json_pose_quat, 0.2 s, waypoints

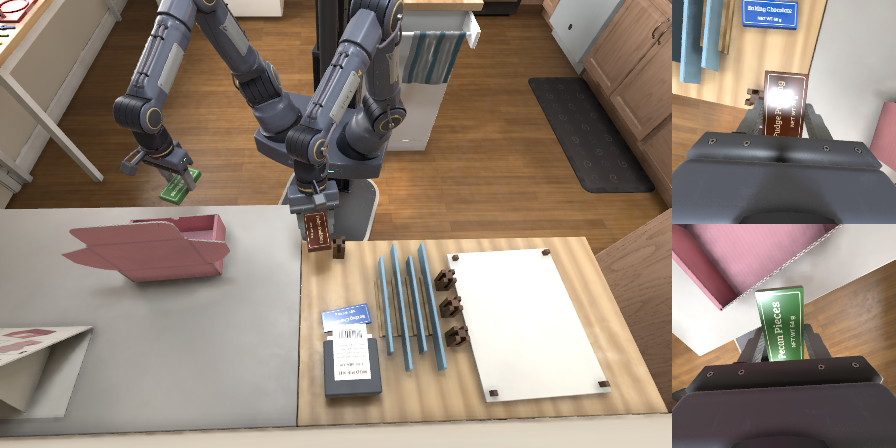R 473 -261 137, 0 1 -100, -9 -100 -1, 54. L 510 126 136, 31 15 -94, 43 -90 -1, 57. Base. Camera 891 269 839, -50 -12 -86, -27 96 2
{"right": {"position": [0.473, -0.261, 0.137], "rotation": [0.004, -0.999, 0.043, 0.000], "gripper": 0.054}, "left": {"position": [0.510, 0.126, 0.136], "rotation": [0.041, -0.961, -0.215, -0.169], "gripper": 0.057}, "base": [0.000, 0.000, 0.000]}

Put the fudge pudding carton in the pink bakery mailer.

{"right": {"position": [0.473, -0.261, 0.138], "rotation": [0.001, -0.999, 0.046, 0.000], "gripper": 0.052}, "left": {"rotation": [0.038, -0.962, -0.211, -0.169], "gripper": 0.055}, "base": [-0.007, -0.084, -0.039]}
